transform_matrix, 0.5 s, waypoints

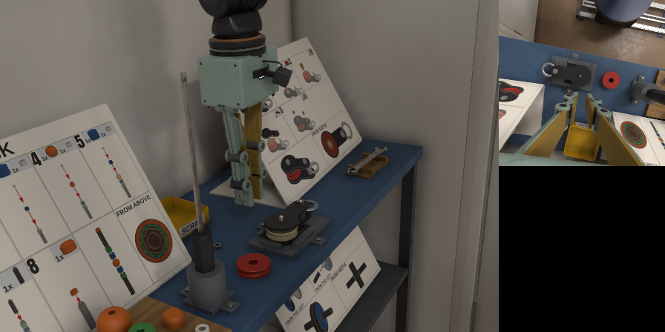R 775 -192 99, 0 0 -100, -6 100 0, 20. Camera 272 506 495, 54 -75 -38, -83 -56 -7
matrix: -0.998 -0.055 -0.003 0.775 -0.055 0.998 0.000 -0.192 0.003 0.000 -1.000 0.099; gripper: 0.020

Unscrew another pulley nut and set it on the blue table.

matrix: -0.687 0.726 -0.009 0.760 0.726 0.687 -0.002 -0.215 0.005 -0.008 -1.000 0.102; gripper: 0.023
